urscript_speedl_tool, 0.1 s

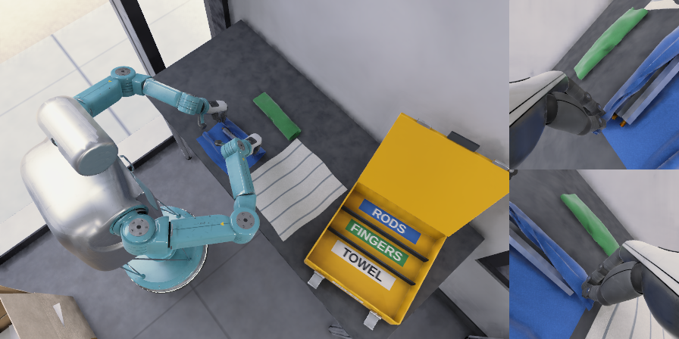R -63 1288 625, 0 100 1, 66 -1 75, 0, tips 15 41 124, 21 48 125, 5 48 126. L -199 1288 777, 0 100 0, -82 0 -58, 0, tips 15 -41 125, 22 -50 126, 4 -48 126. Base. Camera 1339, -4 92 39, 100 4 0

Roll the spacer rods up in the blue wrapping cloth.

speedl(in_tool([0.008, -0.062, 0.025, 0.00, 0.00, 0.00]), a=5) # right
rq_move(254) # right
set_thumb([0.000, 0.000, 0.000]) # right
set_index([0.000, 0.000, 0.000]) # right
set_middle([0.000, 0.000, 0.000]) # right
speedl(in_tool([0.012, 0.059, 0.022, 0.00, 0.00, 0.00]), a=5) # left
rq_move(255) # left
set_thumb([0.000, 0.000, 0.000]) # left
set_index([0.000, 0.000, 0.000]) # left
set_middle([0.000, 0.000, 0.000]) # left
set_base([0.000, 0.000, 0.00])
